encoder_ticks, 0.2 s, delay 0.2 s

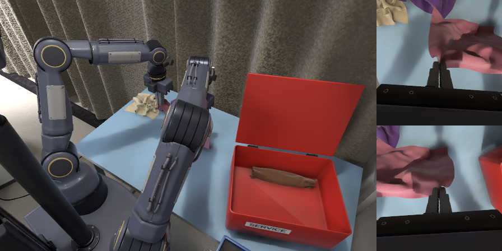R joints -29 38 0 71 -18 81 26, 502 -30 227, -1 0 -100, 12 -99 0, 2. L joints -18 25 -1 84 -19 77 28, 479 147 226, -1 0 -100, 9 -100 0, 2. Torso joints 515. Base. Camera -23 -434 868, 53 45 -72, 65 -76 0
1722,2483,2048,2858,1848,2975,2344,2,1838,2335,2032,3008,1835,2928,2364,2,515,0,0,2048

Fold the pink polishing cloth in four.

1694,2446,2061,2838,1873,3086,2352,0,1817,2275,2037,3003,1863,3040,2393,0,515,0,0,2048
